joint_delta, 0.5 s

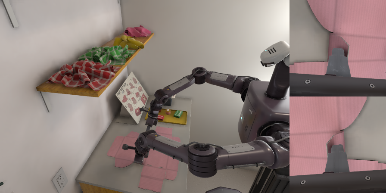R joints 93 27 -114 66 -44 15 140, 668 -119 58, 26 33 -91, -1 -94 -34, 0. L joints 93 24 -114 65 -44 15 140, 670 97 60, 26 -34 -90, -1 -94 35, 0. Torso joints 755. Base. Camera 433 752 911, 22 -82 -53, -97 -23 -5

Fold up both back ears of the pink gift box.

R435473523460554497498501 L444465504453560514505501 T501 B500500500
